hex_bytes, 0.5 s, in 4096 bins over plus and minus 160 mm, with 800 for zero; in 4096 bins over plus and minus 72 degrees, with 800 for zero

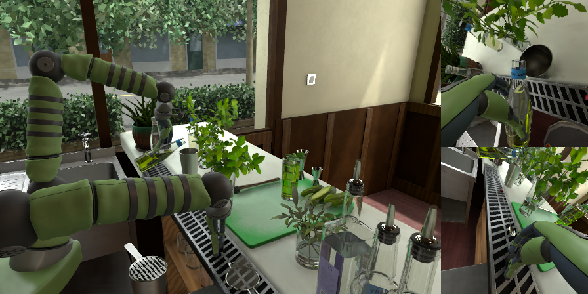R -16 530 721, 0 100 0, 14 0 99, 33, tips 14 20 147, 24 67 144, 6 69 144. L -256 411 1150, -40 87 -29, -21 -39 -90, 59, tips 14 -7 146, 23 -83 145, 6 -79 145. Camera 548, 0 32 95, 100 1 0

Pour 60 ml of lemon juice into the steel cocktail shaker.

7FC80777F8008008008C17FE7517F87F9864806801847805800800800800800800A2A800800800800800800800800800
